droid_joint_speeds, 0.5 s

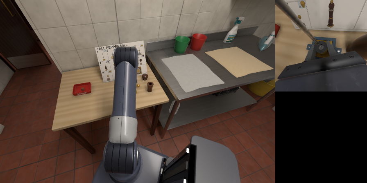R joints 72 63 79 88 28 61, 355 -551 33, 62 -36 -70, -50 -87 0, 38. Torso joints 522. Camera -32 78 745, 23 -62 -75, -93 -35 0

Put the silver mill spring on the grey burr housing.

[0.02, -0.04, 0.06, 0.02, 0.01, -0.05, 0.51, 0.000]
